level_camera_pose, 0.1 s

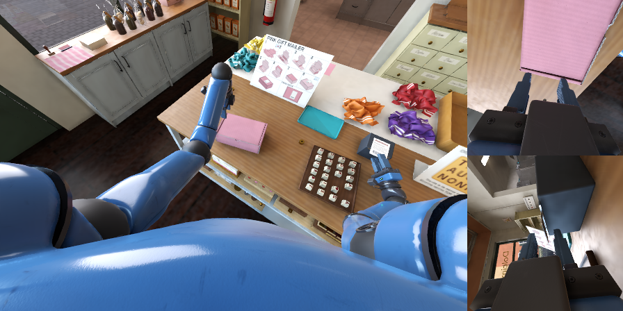R 701 669 353, 7 -1 100, 0 100 1, 30. L -40 588 580, 2 99 11, -32 11 -94, 47. Base. Camera 746, 0 88 48, 100 0 0
R675667338507499600500600501030 L490647395502599511468511406047 B500500500

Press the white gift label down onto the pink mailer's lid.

R675667341507499600500600501030
